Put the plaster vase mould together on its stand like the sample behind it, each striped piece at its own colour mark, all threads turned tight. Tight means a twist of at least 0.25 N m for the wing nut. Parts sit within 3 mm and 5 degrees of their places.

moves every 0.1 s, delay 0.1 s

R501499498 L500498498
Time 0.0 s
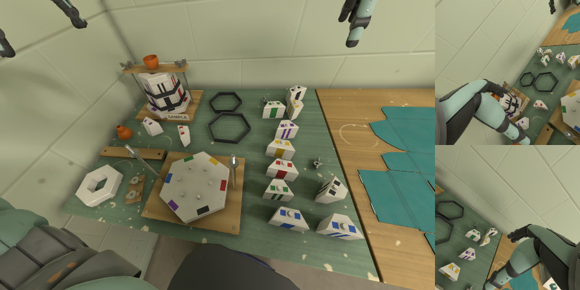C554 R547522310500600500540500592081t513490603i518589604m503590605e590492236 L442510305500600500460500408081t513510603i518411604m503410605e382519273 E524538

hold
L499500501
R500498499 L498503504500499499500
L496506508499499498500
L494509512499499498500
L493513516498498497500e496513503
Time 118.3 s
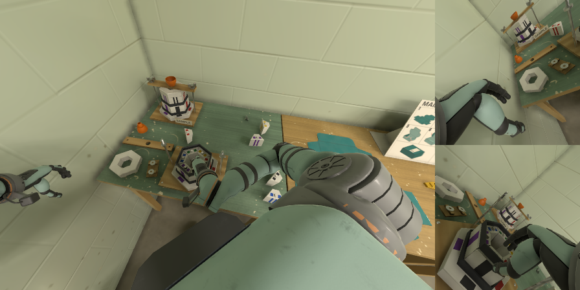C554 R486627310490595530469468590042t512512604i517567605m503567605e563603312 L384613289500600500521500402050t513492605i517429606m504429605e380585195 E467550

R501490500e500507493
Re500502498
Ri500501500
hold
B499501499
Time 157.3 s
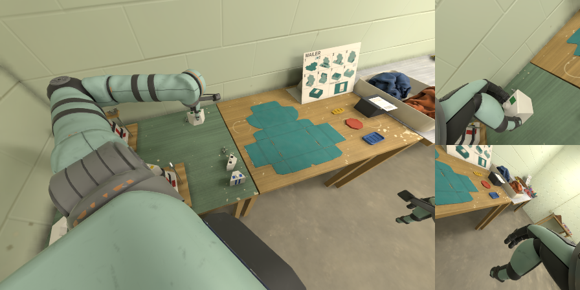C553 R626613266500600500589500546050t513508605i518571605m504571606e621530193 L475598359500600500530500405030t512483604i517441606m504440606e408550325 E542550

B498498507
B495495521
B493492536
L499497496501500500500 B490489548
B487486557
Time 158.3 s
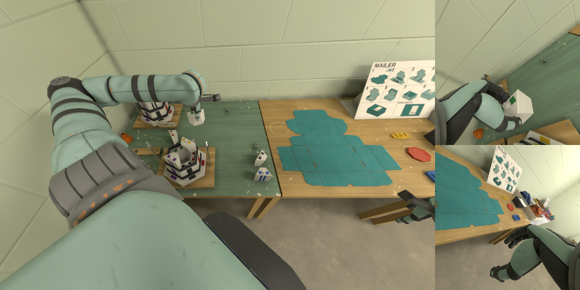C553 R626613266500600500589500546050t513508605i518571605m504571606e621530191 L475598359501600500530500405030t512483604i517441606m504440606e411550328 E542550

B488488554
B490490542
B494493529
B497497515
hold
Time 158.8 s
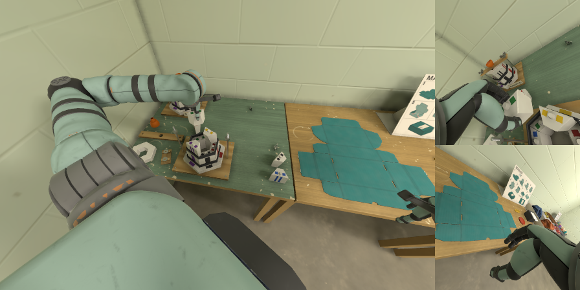C553 R626613266500600500589500546050t513508605i518571605m504571606e621530194 L476598360500600500530500405030t512483604i517441606m504440606e409550327 E542550

hold
hold
hold
hold
hold
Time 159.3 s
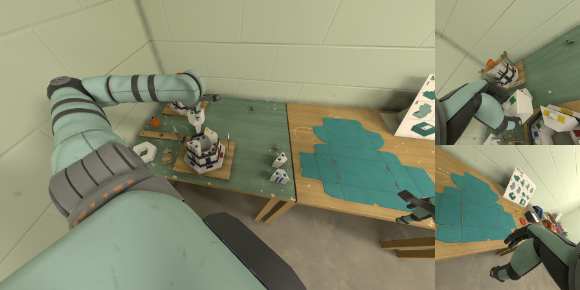C553 R626613266500600500589500546050t513508605i518571605m504571606e621530193 L475598359500600500530500405030t512483604i517441606m504440606e408550325 E542550

hold
hold
L499507499t503475493i500516495m500509497
L499517498501500501500
L498524498502500501500
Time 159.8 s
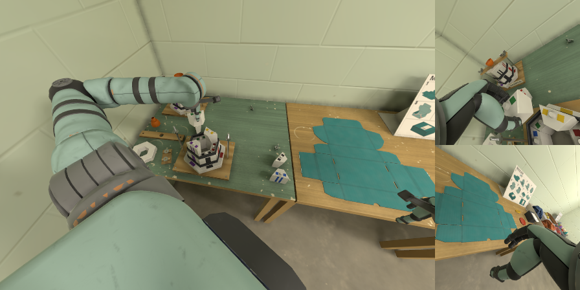C553 R626613266500600500589500546050t513508605i518571605m504571606e621530193 L475600359500600500530500405030t513483604i518441606m503440606e408551325 E542550

L498527499
L499528498501500500500
L500525498
L501519499e502522497
L501513498
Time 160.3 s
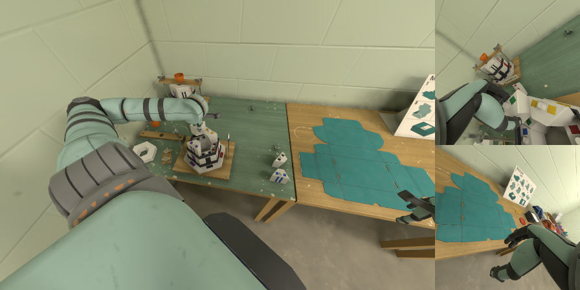C553 R626613266500600500589500546050t513508605i518571605m504571606e621530193 L475616359499600502530502405030t513483605i518441605m503440605e408563324 E542550

L501509498
L500507499
L500507499
L500507498
L500507499
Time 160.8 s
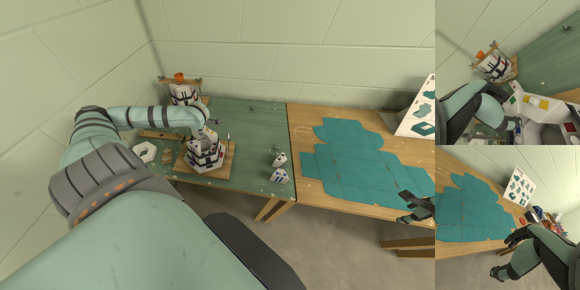C553 R626613266500600500589500546050t513508605i518571605m504571606e621530193 L475621359499600502530502405030t513483605i518441605m503440605e409569322 E542550

L499506499
hold
hold
Lt502481495i499512497m500507498
Lt501493499i500504499m500502499
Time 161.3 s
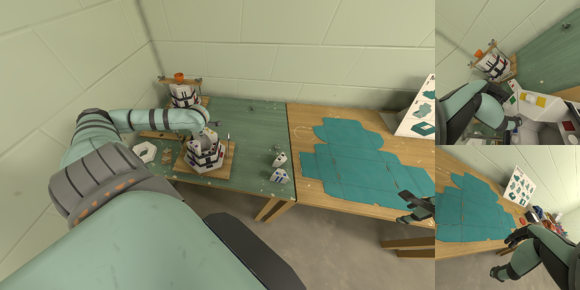C553 R626613266500600500589500546050t513508605i518571605m504571606e621530193 L475624359499600503530503405030t513483605i518441605m503440605e409571322 E542550

L500498499t500501500i500499500m500499500
L500496499t500501500i500499500m500499500
L500486499t500502500i500499500m500498500
L503474500500501500500t500502500i500498500m500498500
L516466501500503500500t500504500i500494500m500494500
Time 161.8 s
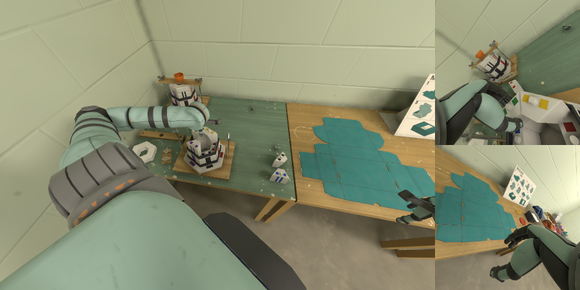C553 R626613266500600500589500546050t513508605i518571605m504571606e621530193 L475620359499600502530502405036t513486605i518438606m503438606e409570322 E542550

L532466502500505500500t500509500i500489500m500490500
L547480503500507500500i500490500m500490500
L556497504500508500500t500505500m500494500
L559507505500509500500
L558511504500510499500
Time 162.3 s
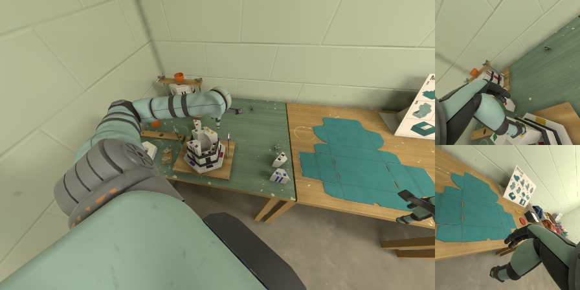C553 R626613266500600500589500546050t513508605i518571605m504571606e621530193 L498611361499600502518502402055t513495605i518427606m503427606e425573332 E542550

L557512500500510499500
L557513495500510499500
L555514486500510499500
L552514477500511499500
L547514467500511499500
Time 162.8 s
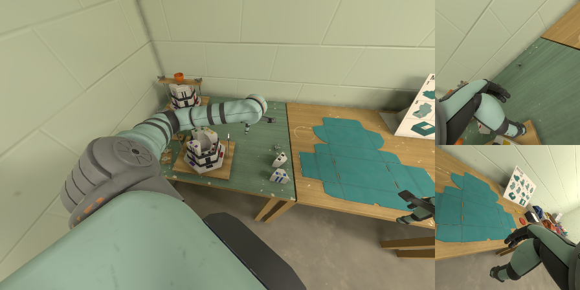C553 R625613266500600500589500546050t513508605i518571605m504571606e621530193 L530618358499600501499501400056t513495605i518427606m503427606e453585335 E542550

L541515459499510499500
L535514454499509499500
L531512452500509499500
L529512451500509500500
L528513452499508500500
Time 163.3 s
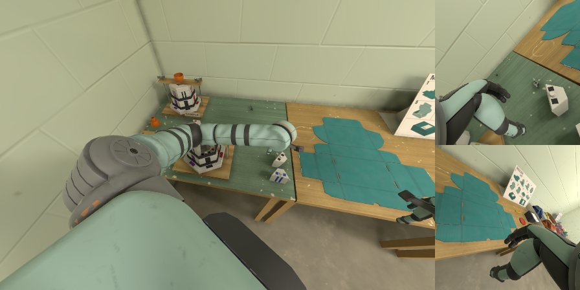C553 R625613266500600500589500546050t513508605i518571605m504571606e621530193 L551626334500600501481501402056t513495605i518427606m503427606e472594328 E542550

L525512458499506499500
L520512466499504499500e521504486
L513512477500503500500
L507512486
L502507493
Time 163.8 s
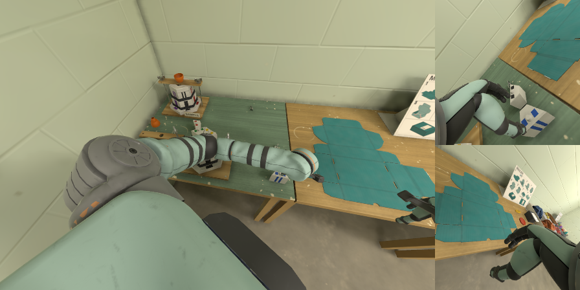C553 R625613266500600500589500546050t513508605i518571605m504571606e620530193 L562635316499600501472501404056t513495605i518427606m503427606e485599319 E542550

L500501498
hold
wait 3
L498498501
L497498501
hold
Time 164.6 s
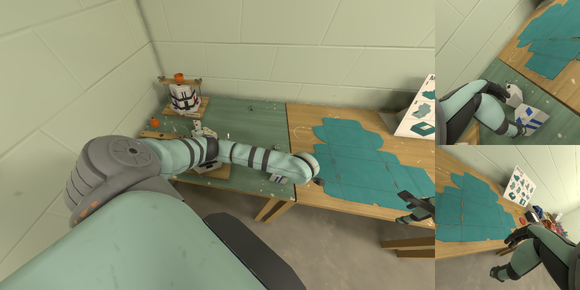C553 R625613266500600500589500546050t513508605i518571605m504571606e621530193 L563636315499600500472500404056t513495605i518427606m503427606e486600318 E542550

hold
L499499500
hold
L499502500
L499510500
L499514499
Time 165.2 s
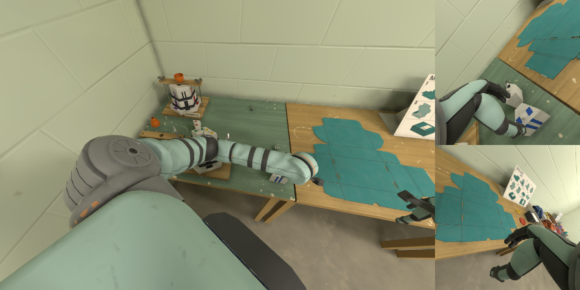C553 R625613266500600500589500546050t513508605i518571605m504571606e621530193 L562637315499600500472500404056t513495605i518427606m503427606e486600318 E542550

L499512499
L499508500499500499500
hold
hold
hold
L499505499t500496500i500504500m500505500
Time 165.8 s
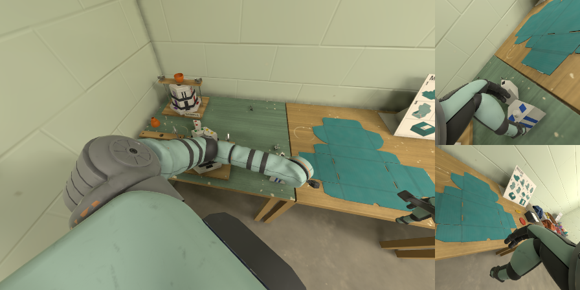C553 R625613266500600500589500546050t513508605i518571605m504571606e621530193 L563643315500600500472500404056t513495605i518427606m503427606e485601318 E542550

L499512500
L498512500t500496500m500505500
L498509499500499500500t500496500i500504500m500506500
L499505499t500496500i500504500m500506500
Lt500496500i500505500m500506500
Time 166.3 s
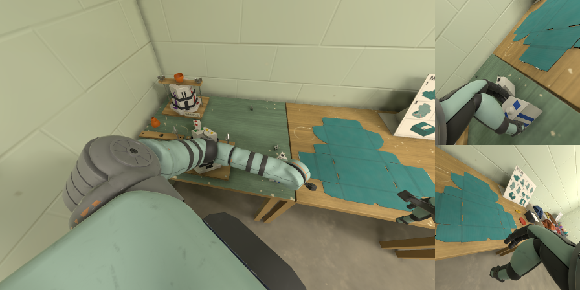C553 R625613266500600500589500546050t513508605i518571605m504571606e621530193 L562648315500600500473500404046t513491605i518431606m503433606e485602317 E542550

Lt500496500i500505500m500506500
Lt500496500i500506500m500506500
Lt500496500i500506500m500506500
Lt499500500i500506500m500501500
Li500507500m500500499
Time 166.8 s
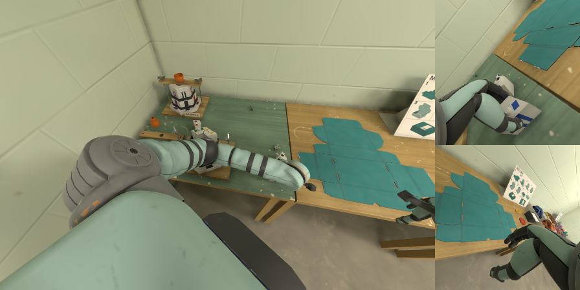C553 R625613266500600500589500546050t513508605i518571605m504571606e621530193 L563649315500600500473500404033t513486605i518440606m503441606e485602317 E542550

Lt500495499i500504499m500504498
Lt501484497i499508497m500507498
L498496500t502475494i499512496m500509498
L499484500500502499500t502473492i499515495m501509497e500494507
L499469500500505499500m501510496e500490511
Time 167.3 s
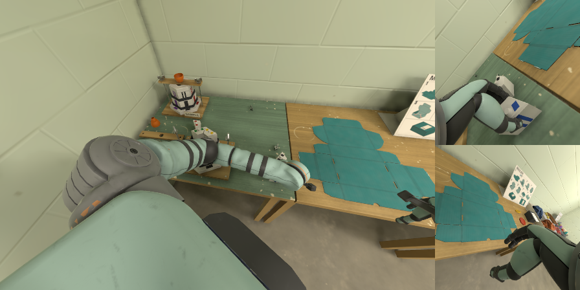C553 R625613266500600500589500546050t513508605i518571605m504571606e621530193 L562648315500600500473500404030t513485605i517443605m503443605e485602317 E542550

L499452500500512500500t502474493e498486515
L498440500500519500500i500516495e496479521
L493436502500523500500m500510497e490472527
L485436505500526501500
L473442510500529501500
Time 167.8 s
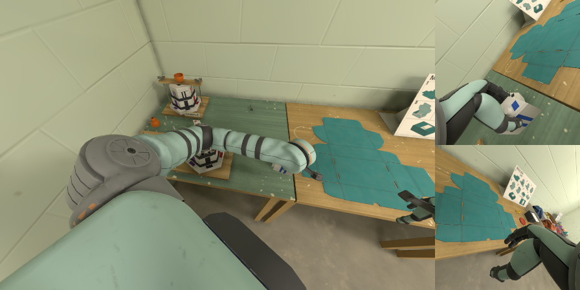C553 R625613266500600500589500546050t513508605i518571605m504571606e620530193 L561622316501600500448500415029t513485605i518443605m504443605e482592327 E542550

L462449515500531500500
L451460519500532500500
L444470521500532500500
L441476523499532500500e422482497
L441478523499531501500e427481489
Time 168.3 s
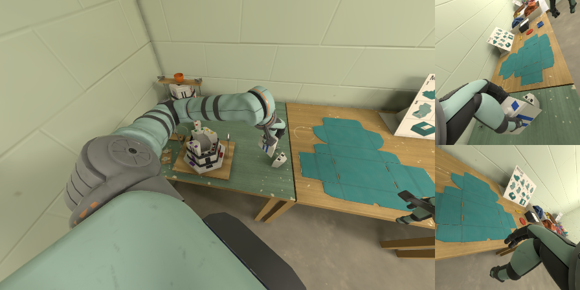C553 R625613266500600500589500546050t513508605i518571605m504571606e621530193 L540598324501600500410501457029t513485605i518443605m503443606e452577339 E542550

L442478523500529501500e435478484
L444478522500527500500e445481480
L450480520500523500500e458486481
L457483517500517500500
L467487513500512500500
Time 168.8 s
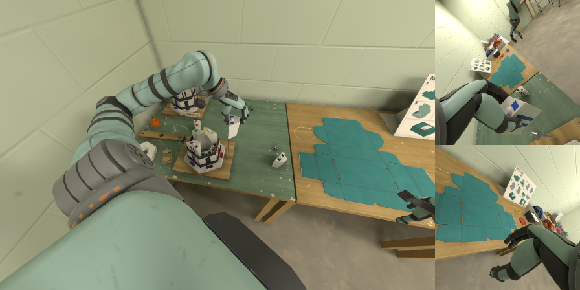C553 R626613266500600500589500546050t513508605i518571605m504571606e621530193 L512588336501600500400501505029t513485605i518443605m503443606e419567330 E542550

L476491509500508501500
L487495504
hold
L500498499
hold
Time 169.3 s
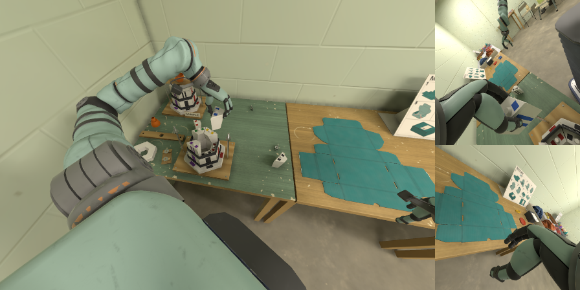C553 R626613266500600500589500546050t513508605i518571605m504571606e621530193 L499583341500600500402500522029t513485605i518443605m503443606e412564327 E542550

hold
R500497499 L499497499
Re500503498 Le501502502
Re501506497 Le501504504
Re501507496 Le501504504
